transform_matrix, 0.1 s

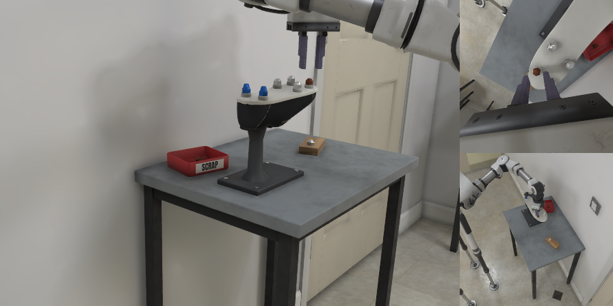R 544 -370 247, 0 -1 -100, 88 48 -1, 28. Base. Camera 369 862 392, 27 -92 -28, -96 -29 3
matrix: -0.476 0.879 -0.004 0.544 0.879 0.476 -0.007 -0.370 -0.004 -0.006 -1.000 0.247; gripper: 0.028
base: 0.000 0.000 0.000

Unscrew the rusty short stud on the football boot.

matrix: -0.204 0.979 -0.003 0.544 0.979 0.204 -0.010 -0.369 -0.009 -0.005 -1.000 0.247
